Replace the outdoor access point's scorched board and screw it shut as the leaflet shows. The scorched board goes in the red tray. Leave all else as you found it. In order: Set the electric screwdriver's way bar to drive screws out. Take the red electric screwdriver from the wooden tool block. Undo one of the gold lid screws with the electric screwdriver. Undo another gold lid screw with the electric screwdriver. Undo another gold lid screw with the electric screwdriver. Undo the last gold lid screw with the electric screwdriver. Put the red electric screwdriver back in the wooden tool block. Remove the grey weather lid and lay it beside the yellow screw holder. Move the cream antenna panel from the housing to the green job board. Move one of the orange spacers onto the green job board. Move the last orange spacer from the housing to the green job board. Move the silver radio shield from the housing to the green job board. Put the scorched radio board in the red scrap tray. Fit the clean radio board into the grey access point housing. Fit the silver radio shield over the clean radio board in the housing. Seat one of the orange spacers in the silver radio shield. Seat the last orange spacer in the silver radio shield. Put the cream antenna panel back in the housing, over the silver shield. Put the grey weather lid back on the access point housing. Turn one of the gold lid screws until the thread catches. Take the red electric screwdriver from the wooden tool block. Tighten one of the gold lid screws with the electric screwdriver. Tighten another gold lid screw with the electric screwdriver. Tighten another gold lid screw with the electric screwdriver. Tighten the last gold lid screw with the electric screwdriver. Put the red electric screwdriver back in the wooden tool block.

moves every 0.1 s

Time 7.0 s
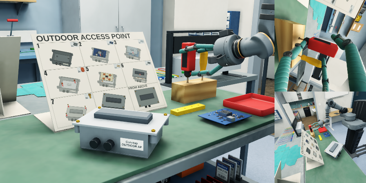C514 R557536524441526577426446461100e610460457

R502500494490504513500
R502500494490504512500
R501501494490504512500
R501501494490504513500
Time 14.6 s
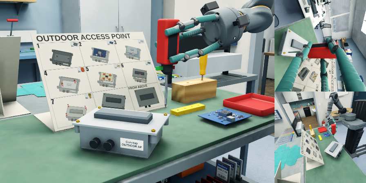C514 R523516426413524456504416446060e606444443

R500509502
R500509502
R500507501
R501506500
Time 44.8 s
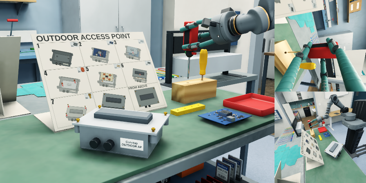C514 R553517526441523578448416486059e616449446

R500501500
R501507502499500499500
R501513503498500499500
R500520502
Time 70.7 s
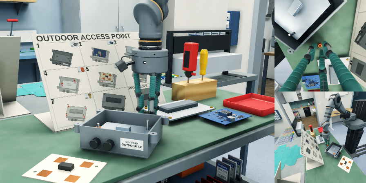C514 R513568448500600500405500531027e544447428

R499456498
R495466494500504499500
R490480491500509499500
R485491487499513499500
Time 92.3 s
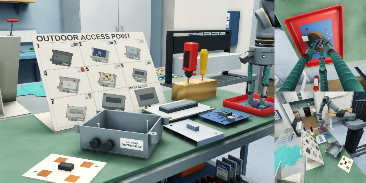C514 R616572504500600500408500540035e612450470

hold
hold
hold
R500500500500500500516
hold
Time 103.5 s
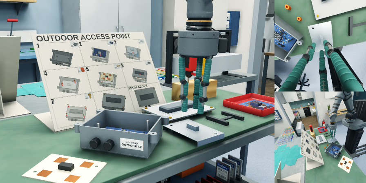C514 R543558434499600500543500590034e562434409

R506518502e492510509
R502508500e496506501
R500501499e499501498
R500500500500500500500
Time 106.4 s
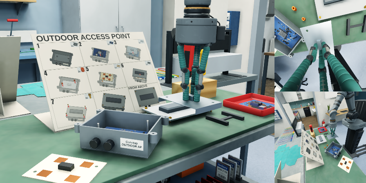C514 R539548433500600501537499593017e565431403

R462495489499485500500
R458500487500483501500
R458501486500483501500
R458501486500483501500
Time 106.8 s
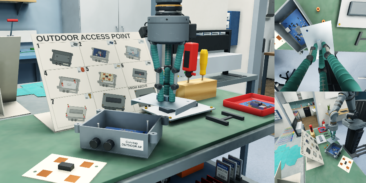C514 R521548428501600500512500599017e556434401

R457501487499483501500
R457502487499483501500
R459504487500483501500
R467511489500486502500
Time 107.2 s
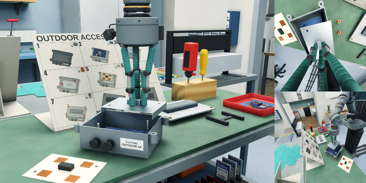C514 R503550422502600500486500599017e545440400

R476517492500490502500
R487518497
R495516500
R499509500500500501500
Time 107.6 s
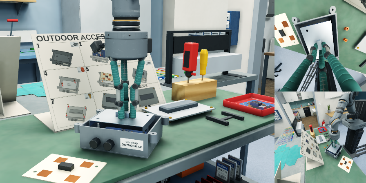C514 R498557421500600500480500598017e538445401

hold
hold
hold
hold
R500501501
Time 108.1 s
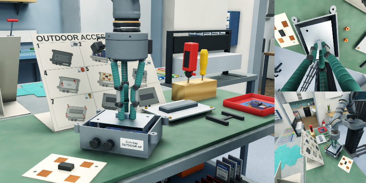C514 R498558421500600500480500598017e538445401

R501502501
R501503500
R500504500
R500505500
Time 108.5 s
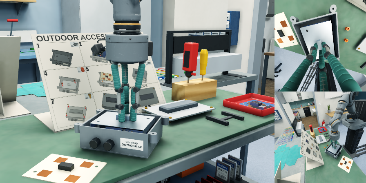C514 R498559421500600500480500598017e537446402

R500505500
R500504500
R500504500
hold
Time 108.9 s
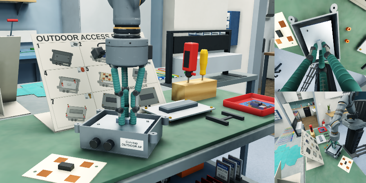C514 R498561421500600500480500598017e536447402

hold
hold
R500507500
R500514500
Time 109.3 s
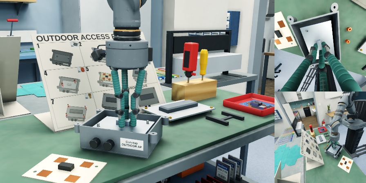C514 R498563421500600500480500598017e536447402

R500514500
R500510500
R500505500
R500502500
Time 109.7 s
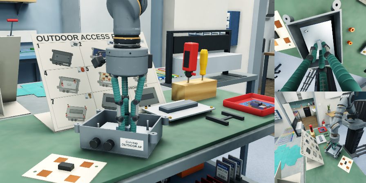C514 R498567421500600500480500598017e534450403

hold
hold
R500502500500500500517
hold
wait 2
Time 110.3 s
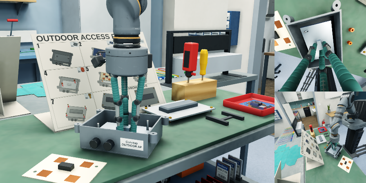C514 R498566421500600500480500598028e534450403

hold
hold
R500494500
R500479500
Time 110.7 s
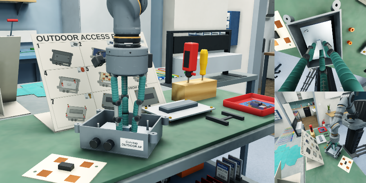C514 R498565421500600500480500598033e535449403

R501468508500499500493
R503467523
R504477540
R504492551
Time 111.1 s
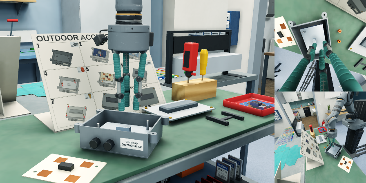C514 R499553430500600500480500598027e540444407

R505506554
R504516551
R503522538
R502526521
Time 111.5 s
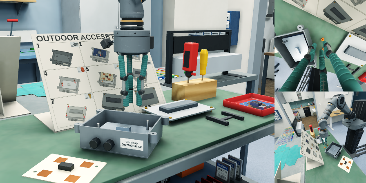C514 R501558451501600499480501598027e539451422

R501521507
R500510501
hold
hold
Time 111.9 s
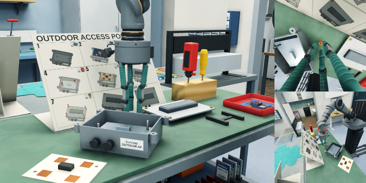C514 R501564453500600499480501598027e538454424

hold
R500509500501499500500
R500518501
R500519500
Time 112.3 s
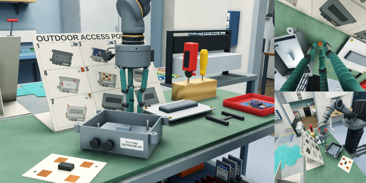C514 R501568453500600500479500598027e536456425

R499516500
R499512500
R500509500
R500505500
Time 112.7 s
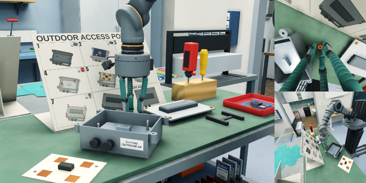C514 R501574453500600500479500598027e535459426

hold
hold
R500500500501500500480
hold
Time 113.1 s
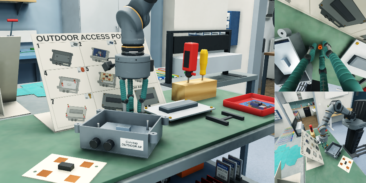C514 R501574453500600501479499598026e534460426

hold
hold
hold
hold
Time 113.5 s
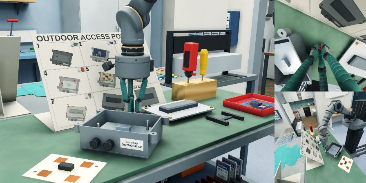C514 R501574453500600501479499598013e534459426

hold
hold
hold
hold
R500488500
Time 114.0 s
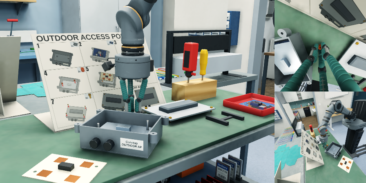C514 R501574453500600501479499598012e534459426

R500474500
R500462499
R499457496499500500500
R492462485
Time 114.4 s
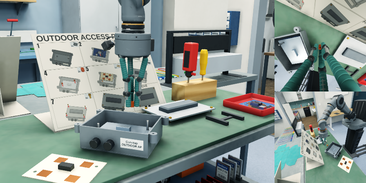C514 R500557452499600501479499598012e539451422

R484472473
R477486462
R474497456
R474502455500501500500
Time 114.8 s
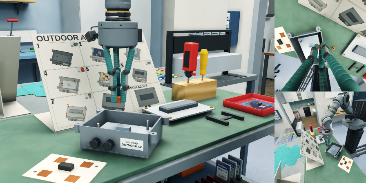C514 R490552435500600501479499598012e536449412

R475503457500501500500
R477506460
R480509466
R488513480
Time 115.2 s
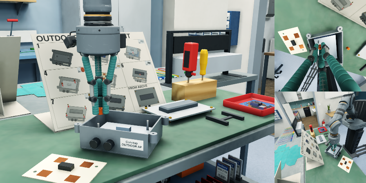C514 R481555419501600501479499598012e530452401

R496513493
R500509500
hold
R500500500
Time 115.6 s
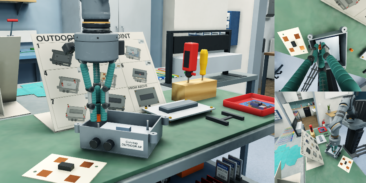C514 R480558419500600501480499598012e528454401

hold
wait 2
R499501501
R499502501
R499503501
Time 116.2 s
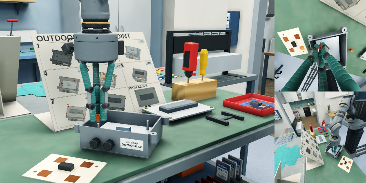C514 R480558419500600501480499598012e528454401

R500504501
R500504500
R500504500
R500504500
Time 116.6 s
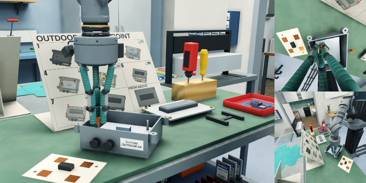C514 R480560419500600501480499598012e527455401

R500504500
hold
hold
hold
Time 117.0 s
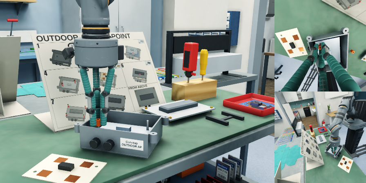C514 R480561419500600501480499598012e527456401

R500507500
R500513500
R500513500
R500509500
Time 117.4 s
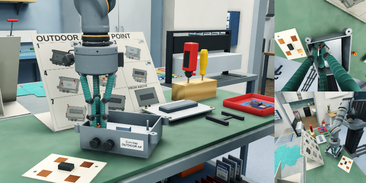C514 R480566419500600501480499598012e526458402

R500505500
hold
hold
R500501500500500500515
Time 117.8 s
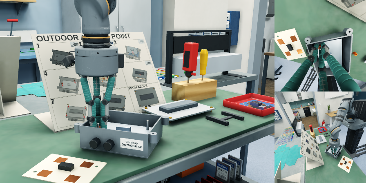C514 R480566419500600501480499598012e525458402

hold
hold
hold
hold
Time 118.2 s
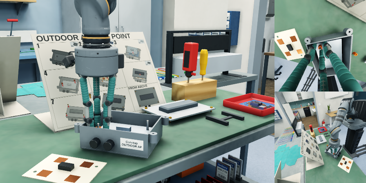C514 R480566419500600501480499598027e525458402

hold
R500493499
R500479499
R501470502500499500500
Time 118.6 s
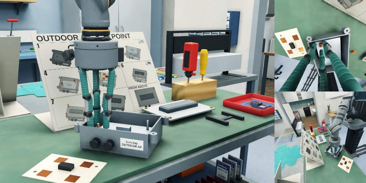C514 R480560419500600501479499598027e527456401

R505470505500498500500
R509478509500494500500
R512487511500488499500
R515495513500484499500
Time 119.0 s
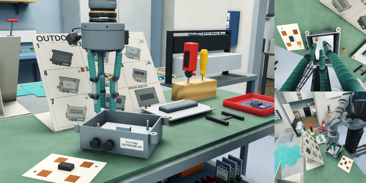C514 R484552423500600501467499594027e532450402

R517499516500482499500
R519501517500482499500
R519501518500483500500
R520501517500483500500
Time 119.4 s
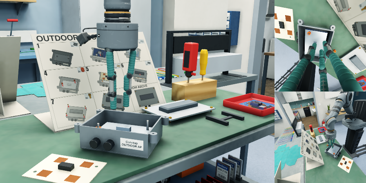C514 R493552430500600501443499582027e537446407

R520501517500482500500
R519501517500482499500
R519501518500483499500
R519502517500483500500
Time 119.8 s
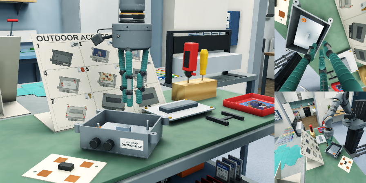C514 R501553438500600501422499563027e542444412

R519502517500482500500
R518502516500482499500
R516504515500483499500
R514509513500485500500
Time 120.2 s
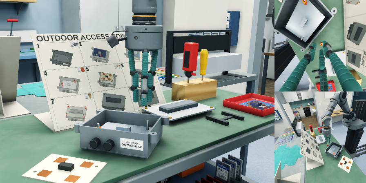C514 R509554445500600501408499540027e546442418

R513513511500488500500
R510518509500493499500
R506522505500497499500
R503519502
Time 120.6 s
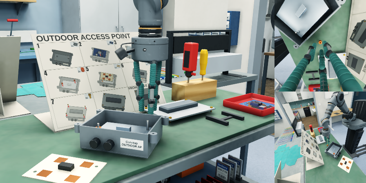C514 R513563448501600500405500531027e545445423

R501509501
hold
R500499500
hold
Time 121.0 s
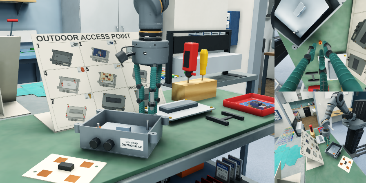C514 R513564448500600500405500531027e544446424

R500505500
R500514500
R500519500
R500518500500500501500
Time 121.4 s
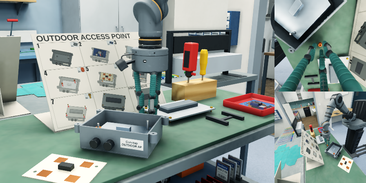C514 R513570448500600500405500531027e542449425

R500514500
R500511500
R500507500
R500503500
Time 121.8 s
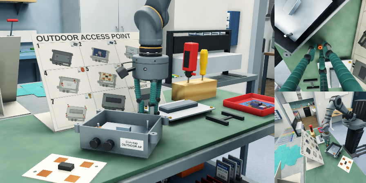C514 R513574448500600500405500531027e540452427

hold
hold
R500500500500500500480
hold
hold
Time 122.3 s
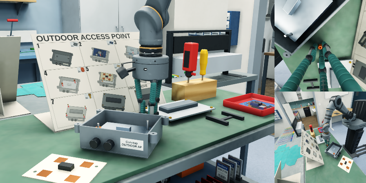C514 R513574448500600500405500531017e540452427

hold
hold
hold
hold
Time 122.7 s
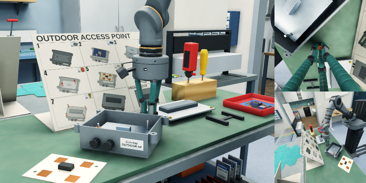C514 R513574448500600500405500531012e540452427

hold
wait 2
R500486500
R500471500
R500458498
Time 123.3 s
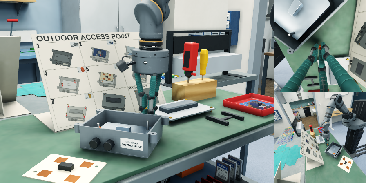C514 R513568448499600500405499531012e543448425

R500453493
R498463476
R497480459
R496495451
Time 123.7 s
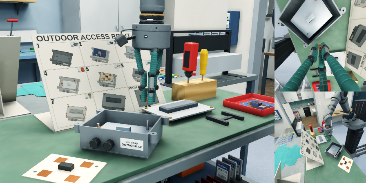C514 R512552438499600501405499531012e549438414

R496506454
R498513471
R499516489
R500510498
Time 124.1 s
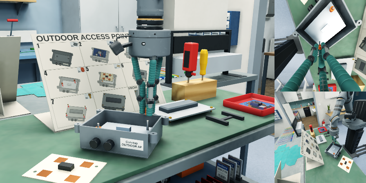C514 R511557425500600501405500531012e546439407

R500504500
hold
hold
hold
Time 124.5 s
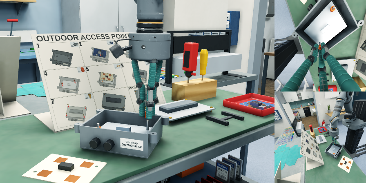C514 R511558425500600500405500531012e545439407

R500501500
R500502499
R500503499
R500504499
